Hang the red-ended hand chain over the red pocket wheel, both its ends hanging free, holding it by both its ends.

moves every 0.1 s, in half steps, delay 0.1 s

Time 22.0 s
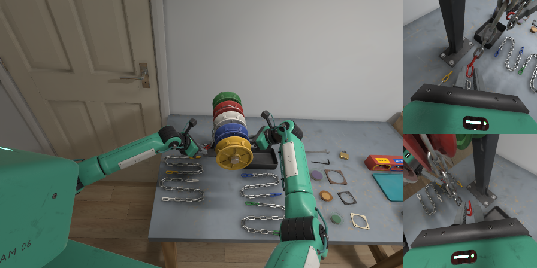C543 R553675425437567539554501584017e574645311 L513686424562569538553500415017e399657356

R497500499
hold
hold
hold
hold
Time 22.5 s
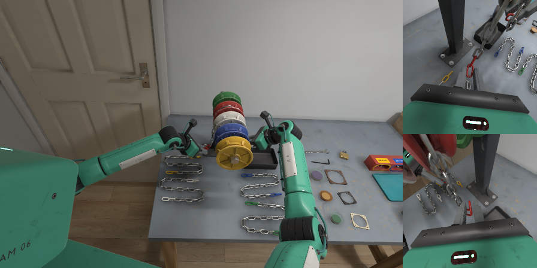C543 R553676425438567539554500584017e574645311 L513686424562569538553500415017e399657356

L498496501
hold
hold
L499498496
hold
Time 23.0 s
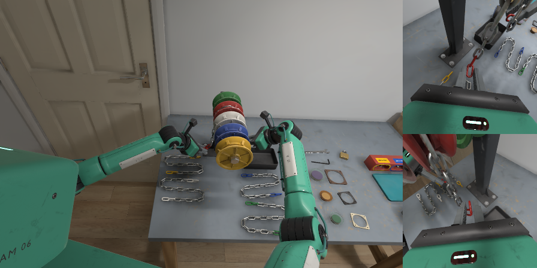C543 R553676425438567539554500584017e574645311 L513686425562569538553500415017e399657356

R499496498502500499532 L499498498500500500532
hold
R497498497500500500500
R497498497
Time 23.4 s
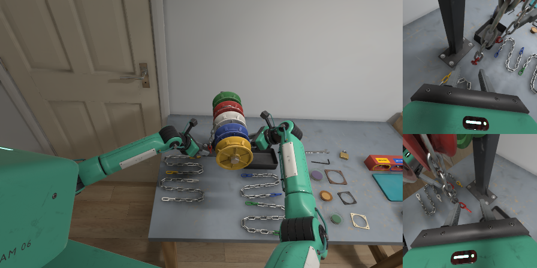C543 R553676425438567540554500584049e574645310 L513686425562569538553500415049e399656356

R504494494 L491494493
R514488486 L480488486
R528480477499502498500 L466482476498500501500
R542474468499504498500e520498480 L456474467
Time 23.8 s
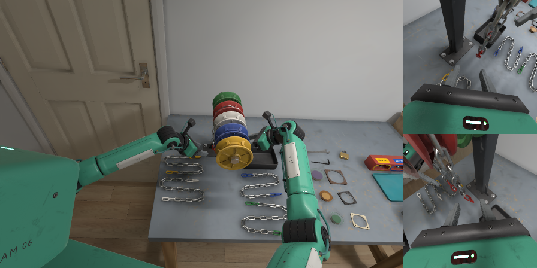C543 R557674422438568540554500584049e577645308 L509684422561569538553500415049e394657355

R552468460e527498473 L445468460
R560464455499504498500e534492471 L436466453501500502500
R566462453499504498500 L433464450499500503500
R566462453499504498500 L433462450
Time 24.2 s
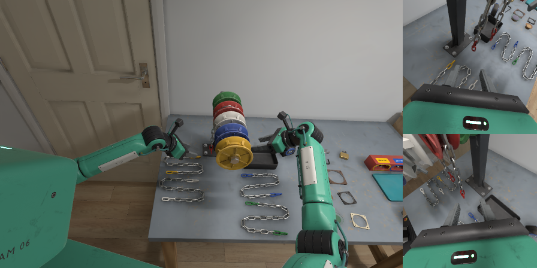C543 R571666413440569542557500582049e585644300 L496677413561570538553500415049e380658353

R562464454497504499500 L436466451498500501500
R556466461 L440468458
R544472467500502500500 L451476464499500503500
R534480475 L463482473
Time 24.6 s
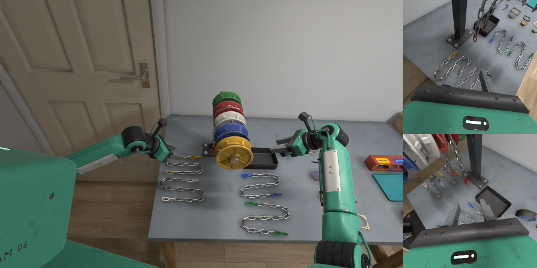C543 R583660405442569543559500581049e592641293 L483670403560571538554500416049e367657350

R520488484500502500500 L479486484
R506492494 L491494493
L497498497
hold
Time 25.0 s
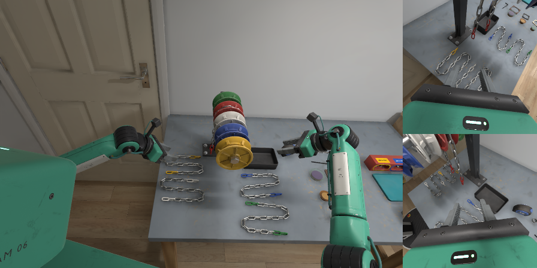C543 R586658403442569543560500580049e593640291 L481669402560571538553500415049e364656349

hold
hold
hold
R499498498
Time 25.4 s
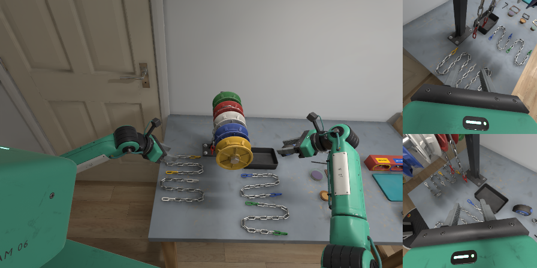C543 R586658403442569543560500580049e593640291 L481669402560571538553500415049e364656349

hold
hold
R497496499
hold
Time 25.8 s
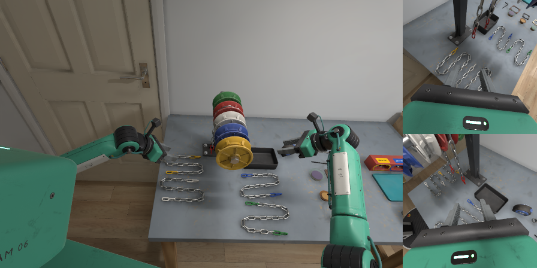C543 R586658403442569543560500580049e593640291 L481669402560571538553500415049e364656349

hold
hold
hold
hold
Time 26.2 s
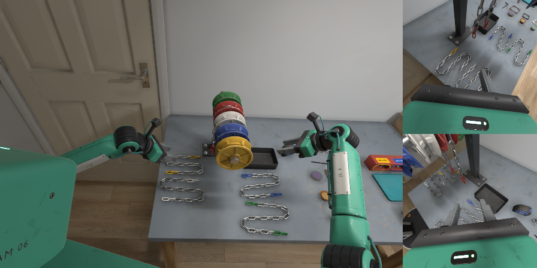C543 R586658403442569543560500580049e593640291 L481669402560571538553500415049e364656349

hold
hold
hold
hold
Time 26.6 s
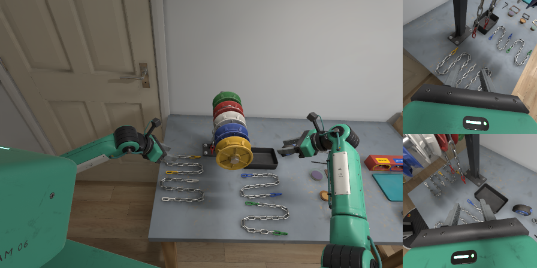C543 R586658403442569543560500580049e593640291 L481669402560571538553500415049e364656349

done
